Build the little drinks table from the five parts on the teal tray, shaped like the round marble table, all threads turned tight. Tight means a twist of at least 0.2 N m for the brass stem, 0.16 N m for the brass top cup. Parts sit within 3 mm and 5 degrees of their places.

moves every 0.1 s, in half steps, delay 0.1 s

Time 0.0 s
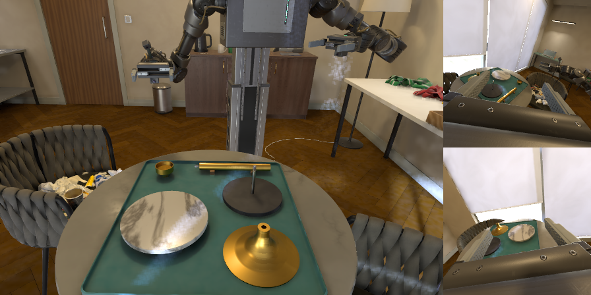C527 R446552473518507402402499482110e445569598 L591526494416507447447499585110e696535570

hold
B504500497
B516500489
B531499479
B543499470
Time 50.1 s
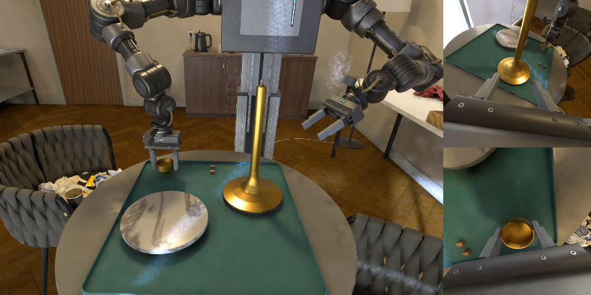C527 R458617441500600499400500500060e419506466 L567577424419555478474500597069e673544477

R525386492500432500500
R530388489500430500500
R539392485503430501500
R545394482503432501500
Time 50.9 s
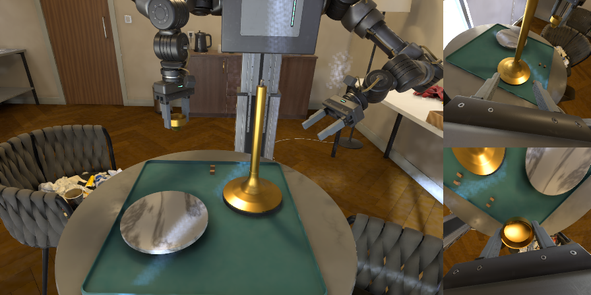C527 R472575436500600499441500419060e425475461 L567576424419555478474500597069e673544476

R555400479500432500500e547420492
R553402480501434502500
R553398480500432500500
R555400481502432499500
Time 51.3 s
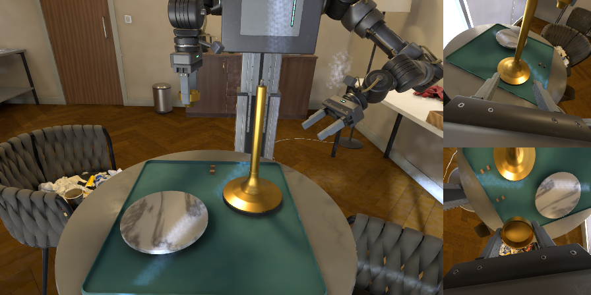C527 R482554431500600500486500401060e434459459 L567577424419555478474500597069e673544477

R560406477500430500500
R567414473500428500500
R582432468500422500500
R594454464500422500500
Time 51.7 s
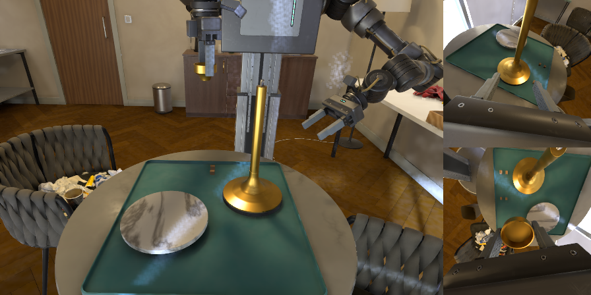C527 R496533426500600500541500409060e450444458 L567576424419555478474500597069e673544477

R602478462500424500500e607476477
R601496460500428500500
R594506464499436498500
R579510469499450498500
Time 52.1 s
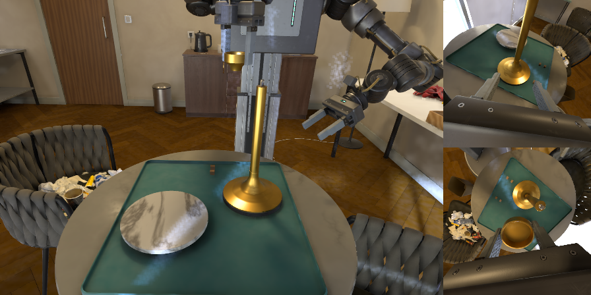C527 R514529419500600501578501437060e467441455 L567576424419555478474500597069e673544477

R555508479499464498500
R534504487499476498500
R513502496
R504500498
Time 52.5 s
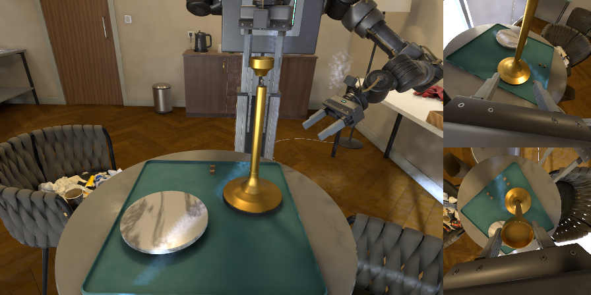C527 R528531414500600501593500462060e480443452 L567577424419555478474500597069e673544477

hold
hold
hold
R498500501
R497502499499500503500
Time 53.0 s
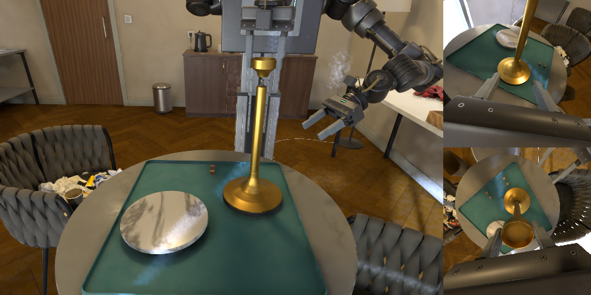C527 R528531414501600501593500462060e480443452 L567576424419555478474500597069e673544477

R497506499
R499508498
R500510500
R500510500
